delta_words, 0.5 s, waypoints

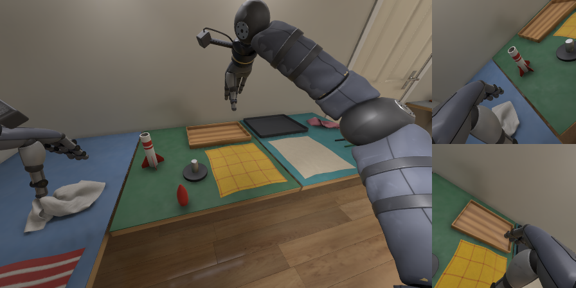R 51 147 494, 0 100 0, -9 0 100, 96, tips 15 -12 123, 21 106 124, 4 106 125, -13 107 122, -28 104 102. L -352 235 246, 0 100 0, 9 0 -100, 96, tips 15 12 123, 21 -106 124, 4 -106 125, -13 -107 122, -28 -104 102. Base. Head -5 33. Camera 1224, 0 55 84, 100 0 0

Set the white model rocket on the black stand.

R right 1 up 1 near 2 tipaway 0 L right 1 up 1 near 2 tipaway 0 B523500506 E500495
